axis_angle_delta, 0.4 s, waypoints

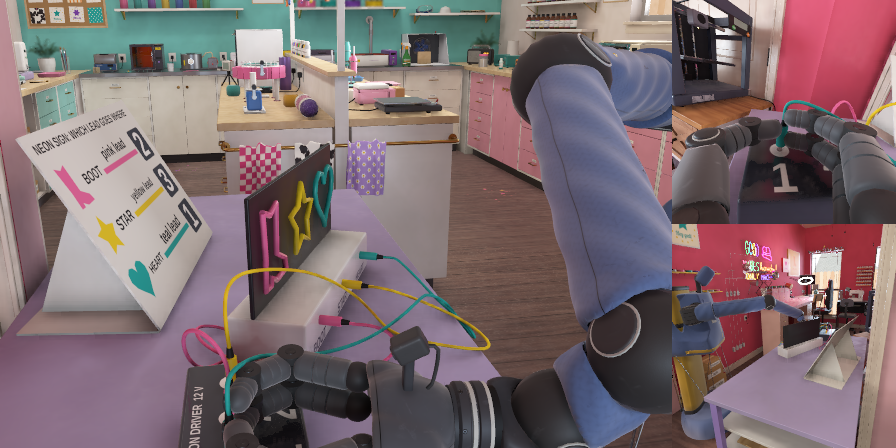R 1138 -30 92, 81 -58 1, -58 -81 10, 1, tips 0 -14 159, 15 9 161, -15 11 161. Base. Camera 1327 370 391, -57 -77 -30, -80 60 -1

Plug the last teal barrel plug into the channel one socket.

position: -0.1 -0.1 -0.8; gripper: 0.0; thumb: 0.0 1.2 -0.7; index: 0.0 -1.0 -0.6; middle: 0.0 -1.1 -0.6
base: 0.0 0.0 0.0
